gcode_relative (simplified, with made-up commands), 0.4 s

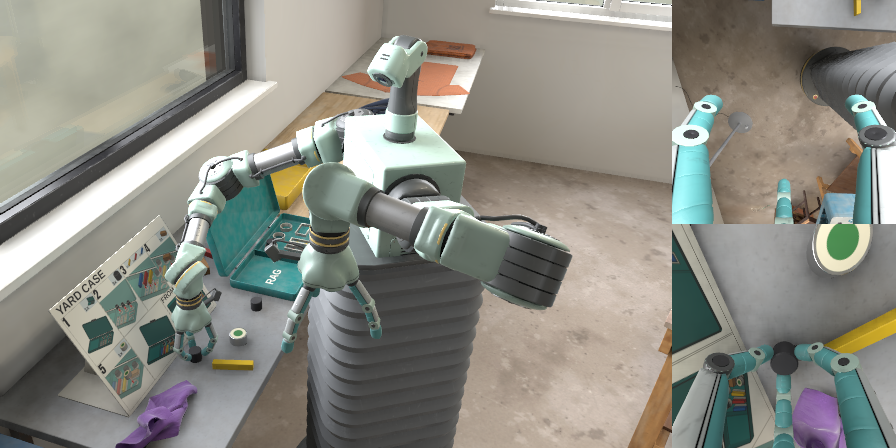R 484 -72 30, 0 0 -100, -22 98 0, 30, tips 0 -22 147, 20 11 147, -21 11 147. L 269 364 447, 0 0 -100, 0 -100 0, 142, tips 0 82 147, 71 -41 147, -71 -41 147. Base. Camera 470 1083 1079, -24 -82 -52, -97 26 4

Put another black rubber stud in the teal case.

T1 G91 G1 X0.0 Y0.0 Z0.0 A0.0 B0.0 C0.0 S11.8
T1 M100 (thumb) 0.0 6.7 -3.1
T1 M100 (index) -9.5 -5.1 -4.5
T1 M100 (middle) 9.7 -5.1 -4.6
